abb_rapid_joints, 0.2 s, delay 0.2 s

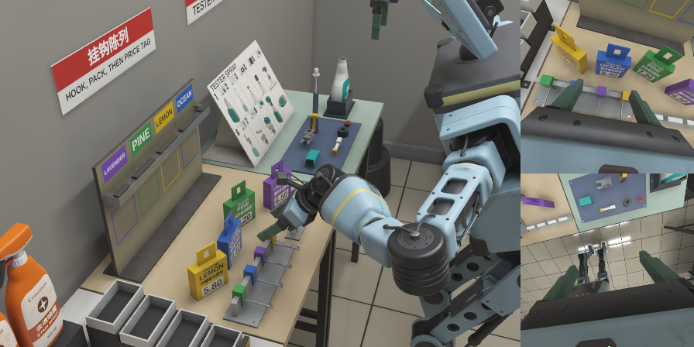R joints 3 134 56 111 -42 96 -127, 357 -244 445, 0 0 -100, 0 -100 0, 110. L joints 83 80 -73 134 36 -60 67, 485 343 148, 71 -1 -71, -1 -100 0, 83. Torso joints 437. Base. Camera 127 1355 997, 29 -78 -55, -94 -34 -2
T_ROB_R: MoveAbsJ [2.6,134.2,56.0,110.7,-42.2,96.0,-127.0], vmax, fine, tool0;
T_ROB_R: g_MoveTo 110.0;
T_ROB_L: MoveAbsJ [82.7,79.7,-73.1,133.7,36.5,-60.4,66.5], vmax, fine, tool0;
T_ROB_L: g_MoveTo 83.0;
Set_torso [436.5];
Set_base [0.0,0.0,0.0];

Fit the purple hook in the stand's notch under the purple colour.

T_ROB_L: MoveAbsJ [74.6,79.7,-76.6,133.7,23.9,-56.3,73.7], vmax, fine, tool0;
T_ROB_L: g_MoveTo 39.8;
Set_base [0.0,0.1,0.0];
